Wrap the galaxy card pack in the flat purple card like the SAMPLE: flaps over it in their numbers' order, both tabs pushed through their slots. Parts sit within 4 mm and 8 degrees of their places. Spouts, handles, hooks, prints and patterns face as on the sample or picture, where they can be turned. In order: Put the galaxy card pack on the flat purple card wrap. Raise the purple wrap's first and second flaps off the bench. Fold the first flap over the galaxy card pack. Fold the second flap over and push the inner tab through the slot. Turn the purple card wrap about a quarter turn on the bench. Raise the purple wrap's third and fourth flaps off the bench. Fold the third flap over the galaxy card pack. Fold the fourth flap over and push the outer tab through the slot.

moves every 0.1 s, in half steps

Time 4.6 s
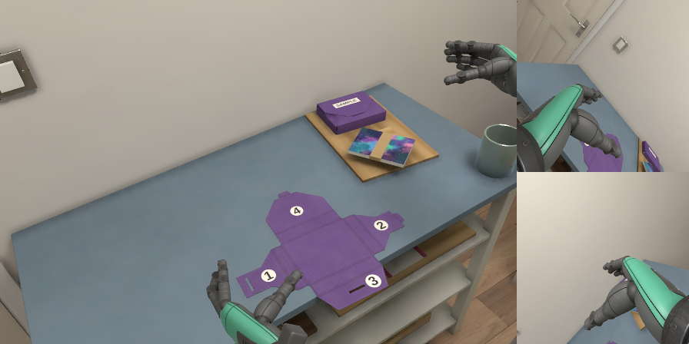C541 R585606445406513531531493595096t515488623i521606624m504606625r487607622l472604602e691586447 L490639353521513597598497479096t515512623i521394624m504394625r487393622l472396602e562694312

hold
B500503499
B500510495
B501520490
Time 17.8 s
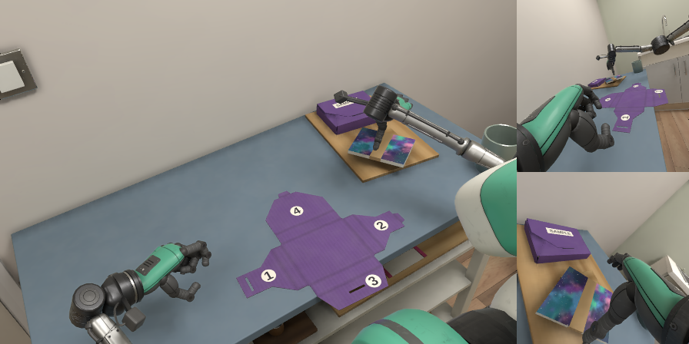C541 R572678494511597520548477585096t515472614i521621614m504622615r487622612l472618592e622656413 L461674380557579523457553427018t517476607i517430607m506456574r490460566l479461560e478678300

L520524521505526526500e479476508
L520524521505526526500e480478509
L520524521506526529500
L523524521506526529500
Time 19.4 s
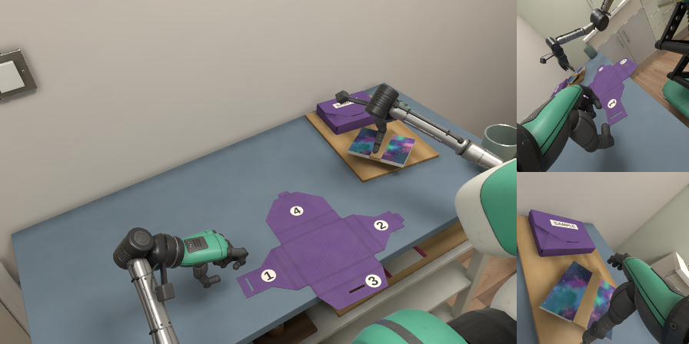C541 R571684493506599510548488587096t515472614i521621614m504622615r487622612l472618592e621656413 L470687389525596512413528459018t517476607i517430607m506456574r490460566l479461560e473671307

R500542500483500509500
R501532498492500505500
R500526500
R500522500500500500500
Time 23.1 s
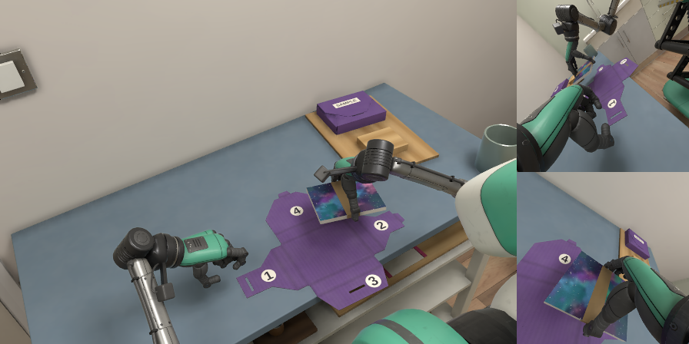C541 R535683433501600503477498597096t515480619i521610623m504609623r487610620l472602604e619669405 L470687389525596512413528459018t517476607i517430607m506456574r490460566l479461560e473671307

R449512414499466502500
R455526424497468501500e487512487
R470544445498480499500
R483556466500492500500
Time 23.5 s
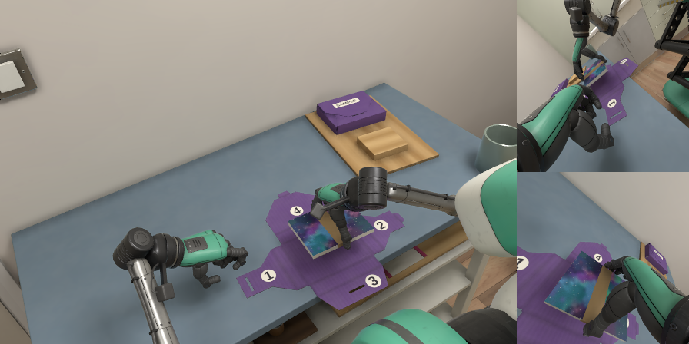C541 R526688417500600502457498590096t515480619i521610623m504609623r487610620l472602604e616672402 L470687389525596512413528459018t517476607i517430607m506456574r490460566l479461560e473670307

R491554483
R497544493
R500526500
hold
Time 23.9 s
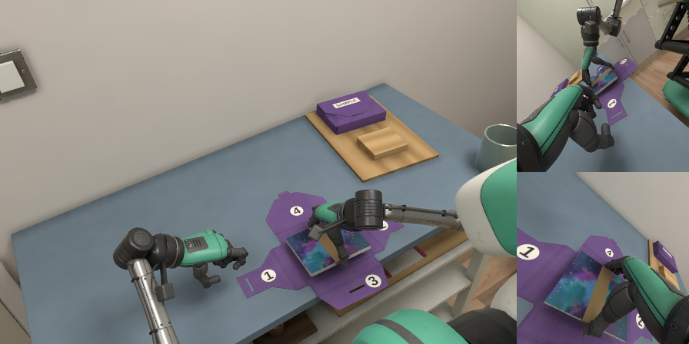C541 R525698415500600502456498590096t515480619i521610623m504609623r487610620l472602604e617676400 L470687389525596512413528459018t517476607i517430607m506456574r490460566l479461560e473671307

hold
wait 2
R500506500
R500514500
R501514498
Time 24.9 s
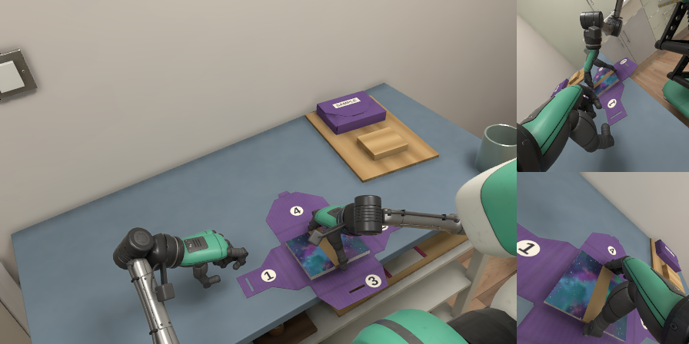C541 R525701415500600502456498590096t515480619i521610623m504609623r487610620l472602604e618677399 L470687389525596512413528459018t517476607i517430607m506456574r490460566l479461560e473670307

R500500500498498499500t503502501i500497501m500498501
Rt499501500i500499500m500499500
R500500500500500500500t500499500i500501500m500501500r500501500
Rt499499499i500502499m500502499r500502499l500502499
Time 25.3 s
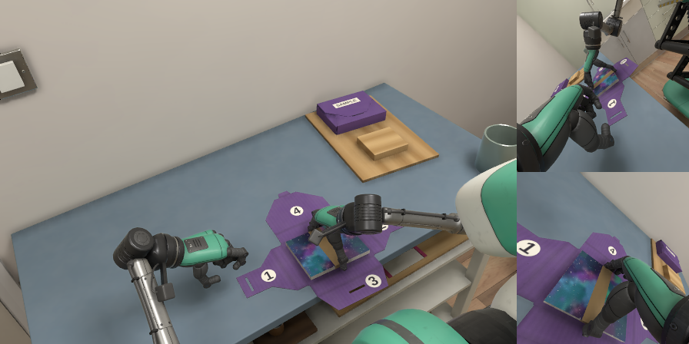C541 R525701415500600502456498590096t516479618i521610623m504609623r487610620l472602604e618677399 L470687389525596512413528459018t517476607i517430607m506456574r490460566l479461560e473670307

Rt500498499i500503498m500503498r500503498l500503498
Rt500498499i500504498m500503498r500503498l500503498
Rt499495496i500508494m500507495r500507495l501504497
Rt499494496i500512491l500509493
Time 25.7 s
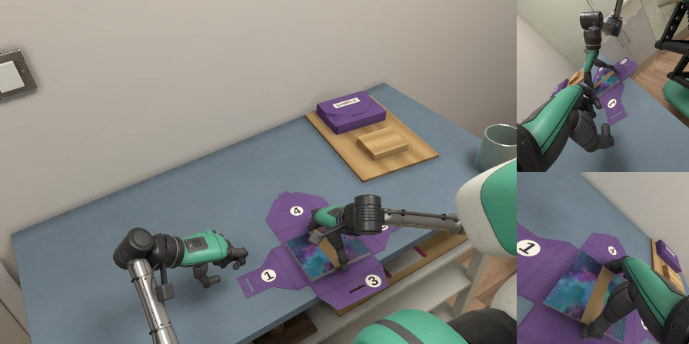C541 R525701415500600502456498590096t516476617i521613621m504613621r487614617l472603603e618677399 L470687389525596512413528459018t517476607i517430607m506456574r490460566l479461560e473670307

Rt498497498i500509493m500505497r500505497
Rt500501501i500503498
Ri500498501l500505496
Rt501502501m500501500
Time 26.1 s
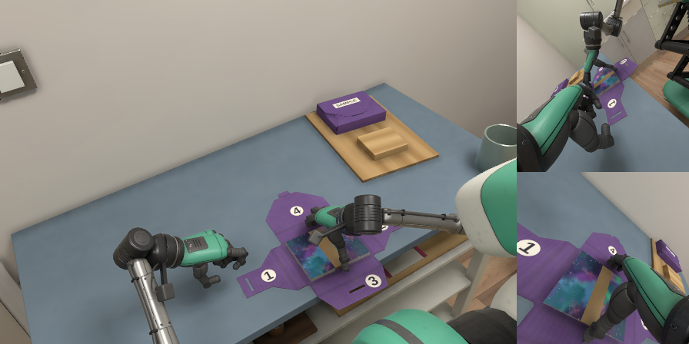C541 R525701415500600502456499590096t515474616i521620616m504618618r487619614l473609599e618677399 L470687389525596512413528459018t517476607i517430607m506456574r490460566l479461560e473670307

hold
hold
R500486500l499504497
R501470498
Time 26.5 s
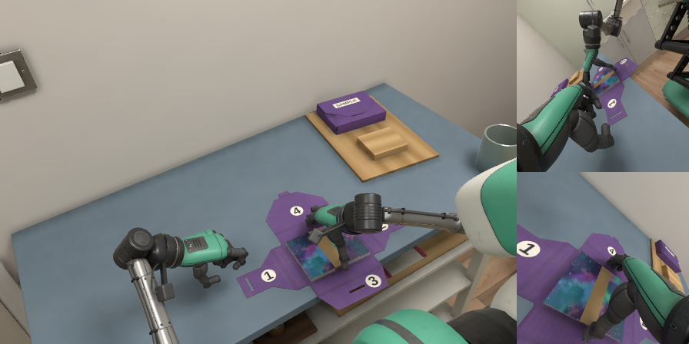C541 R525699415500600502456499590096t515475616i521618616m504619618r487619614l473611597e617677399 L470687389525596512413528459018t517476607i517430607m506456574r490460566l479461560e473671307

R501452498
R500444500l499504497e485476517
R498448499e488468523
R500462500e493466524
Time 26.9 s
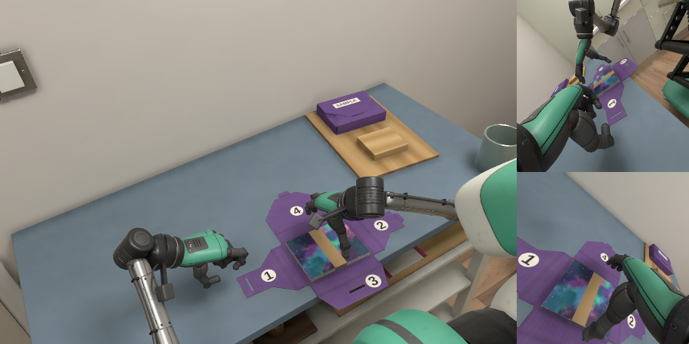C541 R524689415500600502456498590096t515475616i521618616m504619618r487619614l472615594e615672403 L470687389525596512413528459018t517476607i517430607m506456574r490460566l479461560e473671307

R501480498e498478515
hold
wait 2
Ri500499501m500499500
Rt500503502i499497503m500483503r500492503l500499501
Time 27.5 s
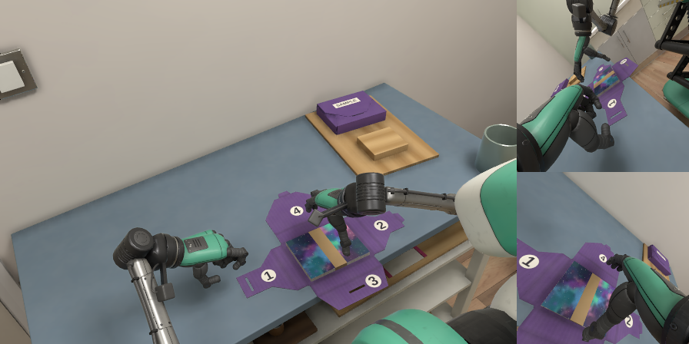C541 R525687414500600502456498590096t515475616i521618617m504618618r487619614l472615594e615669404 L470687389525596512413528459018t517476607i517430607m506456574r490460566l479461560e473671307

Rt502507505i496492506m500447492r500459503l501479511
Rt501510506i495489506m502432470r501427478l504443507
Rt500510506i496490505m503445456r502432453l507427479
Rm502475468r501462454l506446456
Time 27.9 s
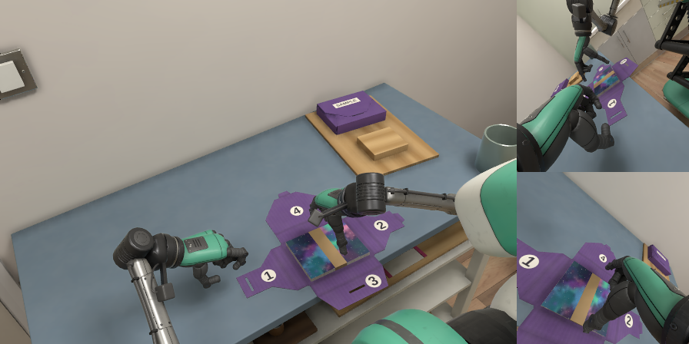C541 R525687414500600502456499590077t516485622i516607623m506547585r488543585l477547592e615669404 L470687389525596512413528459018t517476607i517430607m506456574r490460566l479461560e473671307

Rm501494486l503478462
Rm500499493r501499490l500498479
Rm500499495r501500495l500501494
R505500503500494500500t499505502i499495502r500500496l500501496 L503506502501500503500
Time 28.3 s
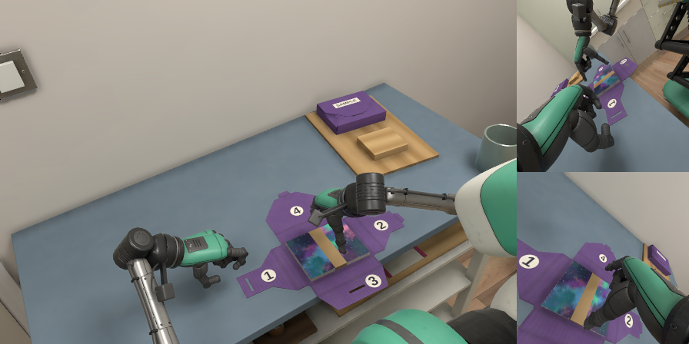C541 R525687414500600502456498590072t516488623i516606624m506544575r490540567l478539561e615669404 L470687389525596512413528459018t517476607i517430607m506456574r490460566l479461560e473671307

R516504508500484500500t499511502i499489502 L511518504498500508500
R527508514501474503500t500515501i500489502 L523534509493500512500
R535510516501468503500t500512500i500490500 L531550514490500517500
R538510518501464503500 L532552517491500518500
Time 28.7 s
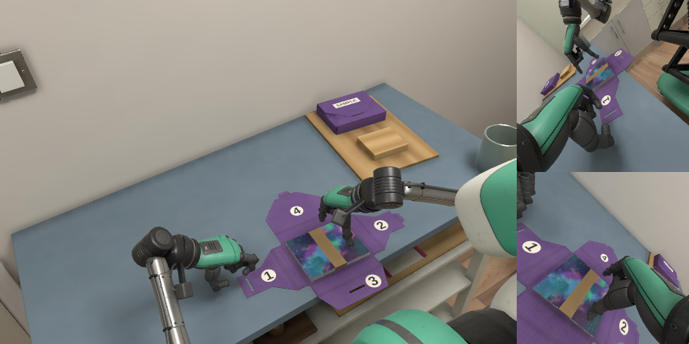C541 R530689417499600502439498579049t515503627i515590627m506543574r490540566l478539559e624670406 L475696391515599507411516458018t517476607i517430607m506456574r490460566l479461560e474672306

R536510517501464503500l501500500 L525544513494498515500
R536512517499464502500i500496491 L515528506497498510500
R536510517499462502500t500504494i500490484
R536510517501462503500t501510486i501489483
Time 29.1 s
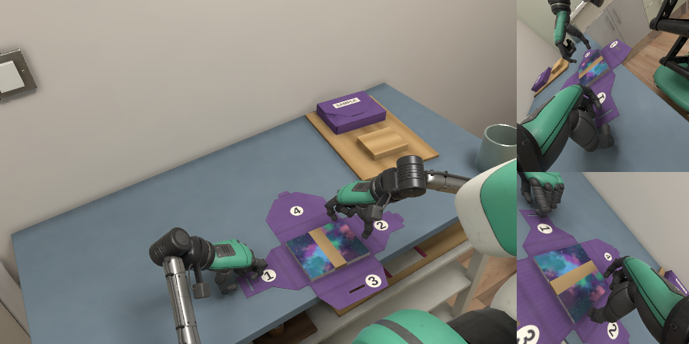C541 R538692421497600501419497559040t515507622i515581615m506543574r490540566l479539559e639670406 L477701392509599505410510457018t517476607i517430607m506456574r490460566l479461560e475674306

R535512519501464503500t500511483i501491489 L500498500500500500500
R537512520501464503500t501509487i502491496
R538512518501462503500t501510493i501497499e555478498
R536510517501462503500t500505499
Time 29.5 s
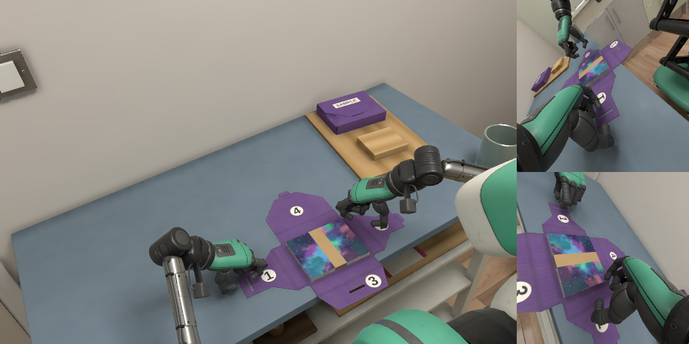C541 R546694425495600500406495535023t517520607i517573608m506543574r490540566l479539559e652667405 L477701392509599505410510457018t517476607i517430607m506456574r490460566l479461560e475674307

R535510519501464503500t500502499i500496499m500500499r500501499l500500499
R537512520499464502500t500498500i500498500m501500500r500501500l500499500
R538512518499464502500t500502499i500497500l500500501
R536512517501464503500t500502500i500500501m500500501r500500501l500500501
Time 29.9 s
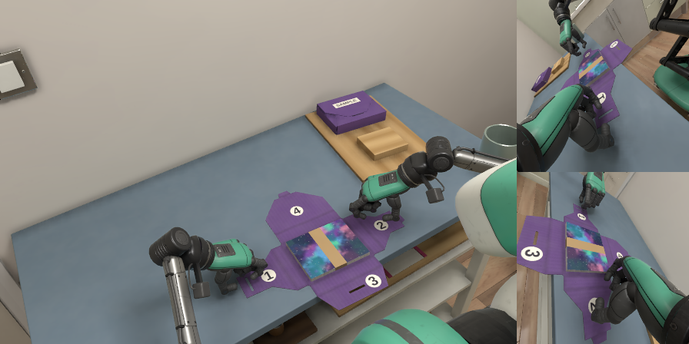C541 R554697428493600498401493509021t516521606i517570607m507543574r490541566l479539560e660663404 L477701392509599505410510457018t517476607i517430607m506456574r490460566l479461560e475674307

R536512517502462501500t500501500i500498500m500500499r500500499l500500499
R536512517502462501500t500501500i500499500m499500500r500499500l501500500
R537510520501462503500t500501500i500498500
R537512520499462502500i500501500
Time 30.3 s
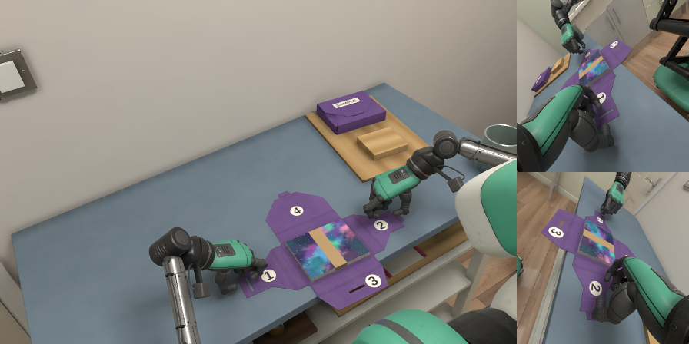C541 R562699432492600497402492481018t516523606i517569608m506543574r490540566l479539560e662662404 L477701392509599505410510457018t517476607i517430607m506456574r490460566l479461560e475674307

R535512519502464501500
R532510517502466501500
R528508515501470503500
R520506510499478502500
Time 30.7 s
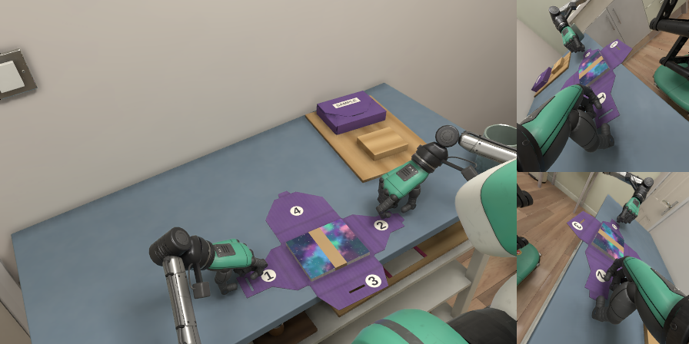C541 R568701435491599495409490459019t516523606i517570608m506543574r490540566l479539560e661662404 L477701392509599505410510457018t517476607i517430607m506456574r490460566l479461560e475674307

hold
hold
hold
R501508498501500498500 L503508499
R503518499 L506518501
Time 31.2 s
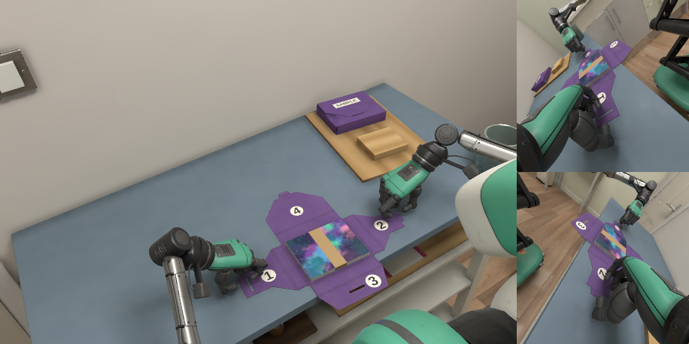C541 R569702436492600495410490457019t516523606i517570608m506543574r490540566l479539560e661662404 L477701392509599505410510457018t517476607i517430607m506456574r490460566l479461560e475674306

R503520499499500497500 L505520503
R500514500 L503514502
R498506499
hold
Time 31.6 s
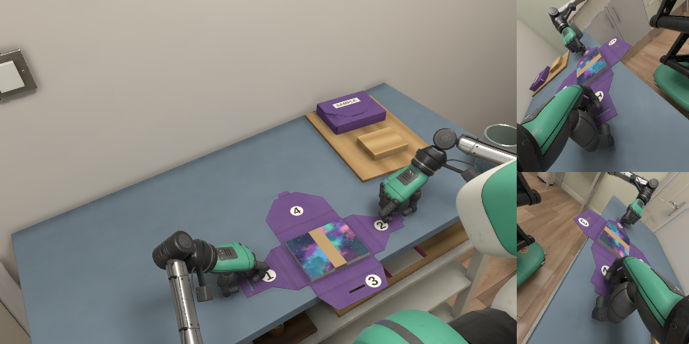C541 R569705435493600495410491457019t516523606i517570608m506543574r490540566l479539560e660663404 L478704393509599505410510457018t517476606i517430607m506456574r490460566l479461560e476675306

Rt501501500
hold
hold
R497502498t501500501 L503506502
R494502499 L507506504
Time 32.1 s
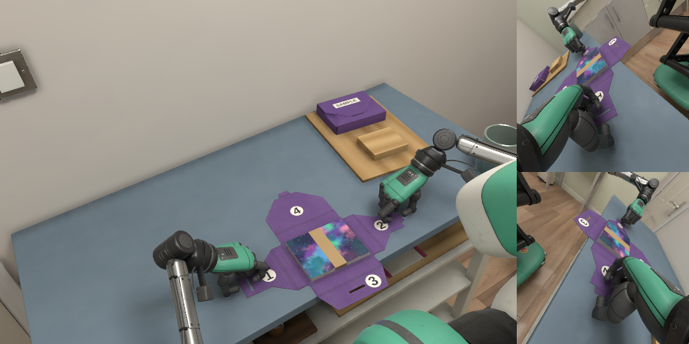C541 R569705435493600495410491457018t517524606i517570608m506543574r490540566l479539560e660663404 L478704393508600505410510457018t517476606i517430607m506456574r490460566l479461560e476675306

R492502498 L508504502
R494502499 L508504502t500501501
R495502497 L505506503t500501502
R495502497501500498500 L505506503
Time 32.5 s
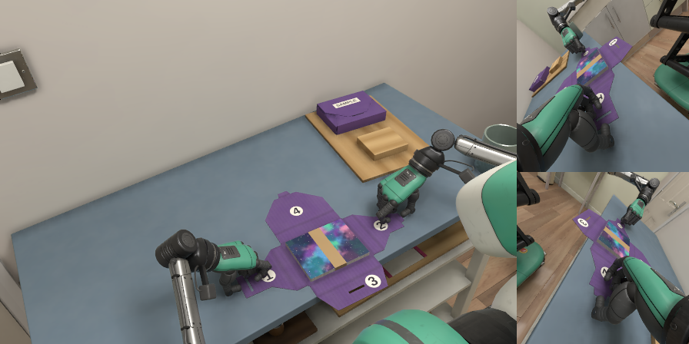C541 R568705435493600495410492457019t517523606i517570608m506543574r490540566l479539560e659663404 L479704393508600505410510457018t517477606i517430607m506456574r490460566l479461560e476675307

R493500496505498487500
R493496496512498477500
R490494497513500475500
R490494497511500478500t500502499 Lt499499501
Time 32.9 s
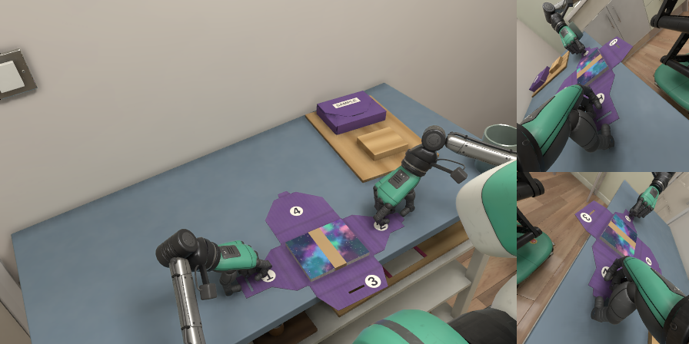C541 R567704435508600502411509456020t518522608i517570608m506543574r490540566l479539560e656662407 L479703393508600505410510457019t517477607i517430607m506456574r490460566l479461560e476675307

R491496495509500482500t499503499
R491498495507500488500
R489498496504500493500t499504498
R489500496
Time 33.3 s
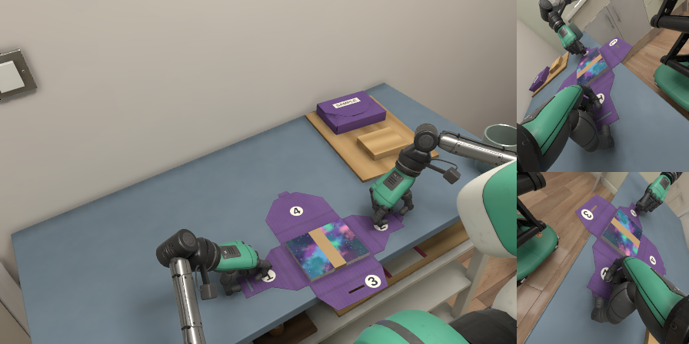C541 R567703434516598506412518457021t517521607i517570608m506543574r490540566l479539560e653660409 L479703393508600505410510457019t517478607i517430607m506456574r490460566l479461560e476675307

R487502495t499505498
R487504495t499505498 Lt500498500
R489506496t499504499
R492504498 Lt500498500
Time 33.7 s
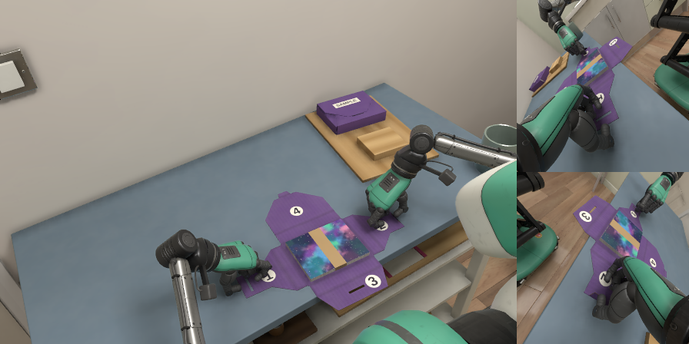C541 R564704433517598506412518457015t516526605i517570608m506543574r490540566l479539560e651661409 L479704393508600505410510457019t517477606i517430607m506456574r490460566l479461560e476675307

R493502496499500502500
R495498497498500503500t500500501
R500486500495500509500t501499501e512494500
R507476504492500516500t501498502 Lt500498501
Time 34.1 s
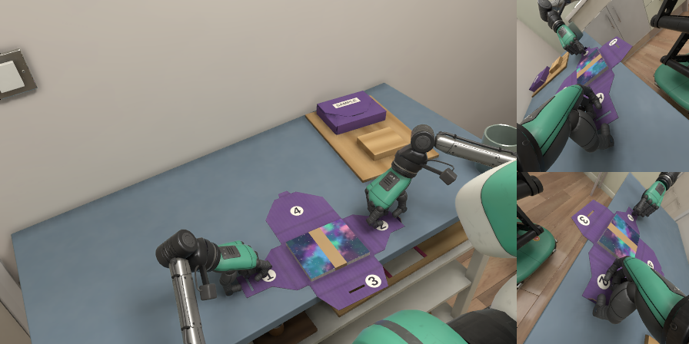C541 R564702432512599504411512456015t517526605i517570608m506543574r490540566l479539560e652661409 L479704393508600505410510457018t517476606i517430607m506456574r490460566l479461560e476675307

R519480511487500525500t501497501
R528490515485500528500t500498501
R526504515488502523500
R517512510494502515500
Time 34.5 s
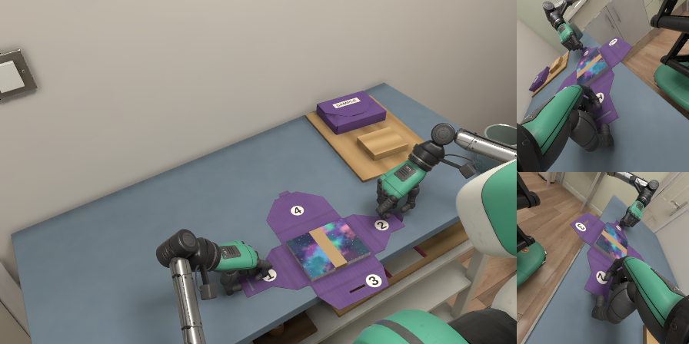C541 R568701435493600495410492457018t517524607i517570608m506543574r490540566l479539560e660662405 L479704393508600505410510457017t517476606i517430607m506456574r490460566l479461560e476675307

R509512505497500505500 Lt500499501
hold
hold
hold
R499510502
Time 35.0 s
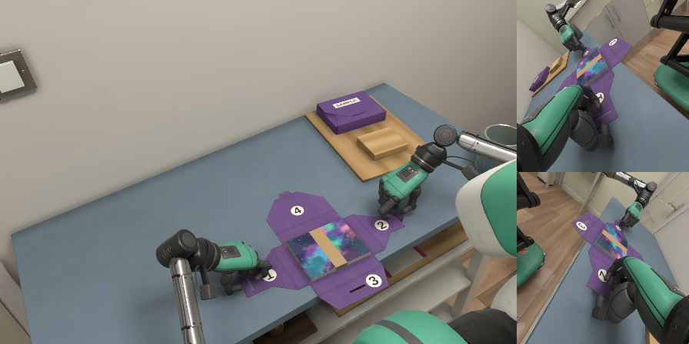C541 R568702435493600495410491457018t517524607i517570608m506543574r490540566l479539560e660662405 L479704393508600505410510457017t517475606i517430607m506456574r490460566l479461560e476675307

R497520501
R496520500 Lt500500501
R492512498
R489506496
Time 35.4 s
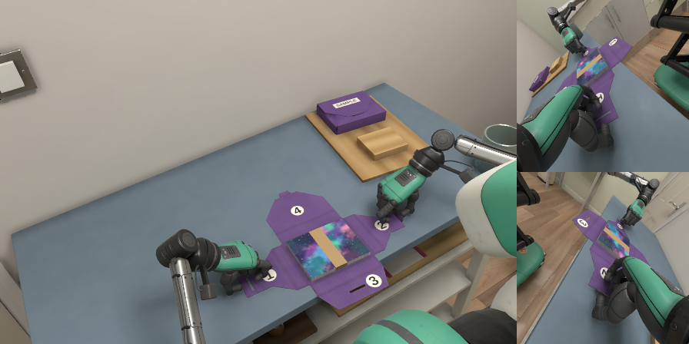C541 R567705435493600495410491457018t517524606i517570608m506543574r490540566l479539560e659663404 L479704393508600505410510457017t517476606i517430607m506456574r490460566l479461560e476675307

R487504495
R488504493t500499500 L503506502t501500501
R488504493
R491500495 L503502502
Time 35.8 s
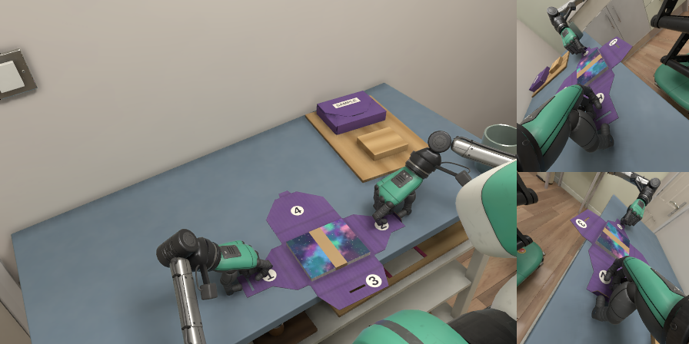C541 R565705434493600495410492457019t517523606i517570608m506543574r490540566l479539560e658664405 L479703394508600505410510457018t517476606i517430607m506456574r490460566l479461560e476675307

R495494497 L503496502t501500501
R495488497t500501500 L505486503499502502500
R493478496501500498500 L506474501498502503500
R492468493503500495500 L510462503497500505500
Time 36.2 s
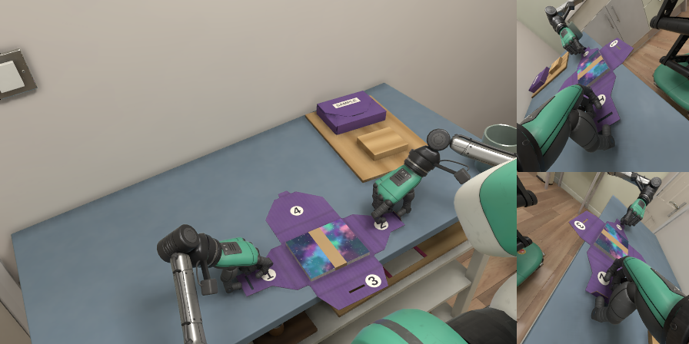C541 R565703434494600495410492457020t517522607i517570608m506543574r490540566l479539560e658663405 L480701394507600504410508457020t518478608i517430607m506456574r490460566l479461560e475674308

R489464491502500492500t500503499 L516456508496500507500t499497499
R483464490503500490500 L522454511496500507500t499496498
R478464487505500491500 L528454512496500507500
R474466485505498491500t499504498 L531458514496500507500t499494497
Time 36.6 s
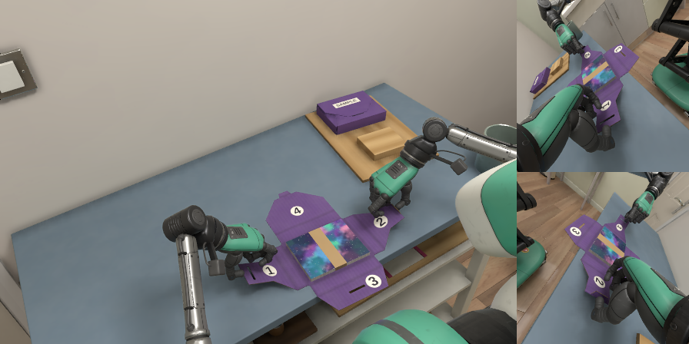C541 R562695432500600499410499457021t517521607i517570608m506543574r490540566l479539560e655660408 L483691395501600501410502456021t517479608i517430607m506456574r490460566l479461560e474672311

R471470483502498492500t499505498 L536462517496502507500
R468476483502500492500 L540468519496502507500t500493497
R466480482502500492500t500505499 L542474520495502509500
R465486481503500490500t500505499 L542482523495500509500t500494499
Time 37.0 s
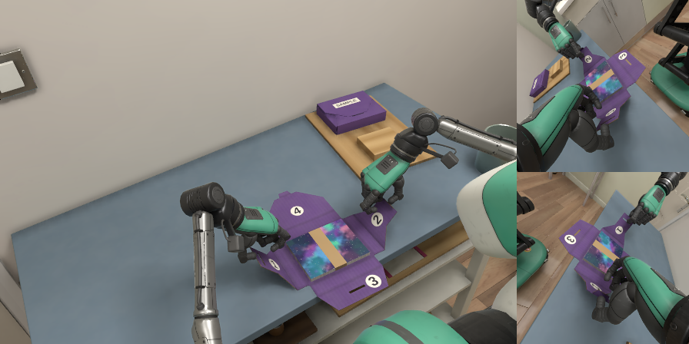C541 R557688430506600502410506457019t516523605i517570608m506543574r490540566l479539560e648658411 L490683398495600498410495457018t516477605i517430607m506456574r490460566l479461560e474669318

R462490482503500490500e464486513 L544486524496500507500e500486528
R465494484502498492500t501504500 L541492522497500505500t500496501e495480520
R473498486 L534498518498500503500t500497502e499486518
R485502494500500500500 L517502510t500499503
